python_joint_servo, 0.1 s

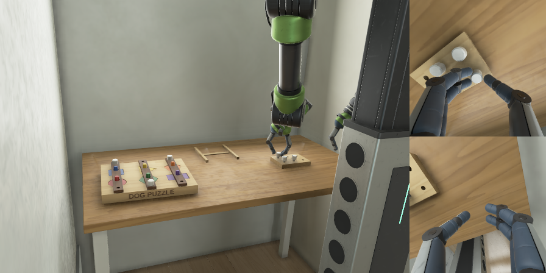R joints 24 -13 116 42 -105 93, 374 -276 103, 0 0 -100, -29 -96 0, 27, tips 0 -22 145, 12 21 146, -12 22 146. L joints -41 20 69 -40 -91 -86, 509 -53 50, 1 0 -100, 60 80 0, 20, tips 0 19 145, 12 -18 146, -12 -18 147. Torso joints 716. Base. Camera -714 706 563, 90 -30 -31, -30 -95 4
right.servo_j([0.427, -0.219, 2.025, 0.725, -1.832, 1.620])
right.gripper.move(0.027)
right.move_thumb(0.000, -0.022, 0.145)
right.move_index(0.012, 0.021, 0.146)
right.move_middle(-0.012, 0.022, 0.146)
left.servo_j([-0.710, 0.350, 1.201, -0.700, -1.592, -1.501])
left.gripper.move(0.020)
left.move_thumb(0.000, 0.019, 0.145)
left.move_index(0.012, -0.018, 0.146)
left.move_middle(-0.012, -0.018, 0.147)
torso.move(0.716)
base.move(0.000, 0.000, 0.000)

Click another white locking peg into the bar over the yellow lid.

right.move_index(0.012, 0.022, 0.146)
left.servo_j([-0.710, 0.349, 1.198, -0.700, -1.591, -1.500])
left.gripper.move(0.011)
left.move_thumb(0.000, 0.015, 0.145)
left.move_index(0.012, -0.012, 0.146)
left.move_middle(-0.012, -0.012, 0.147)
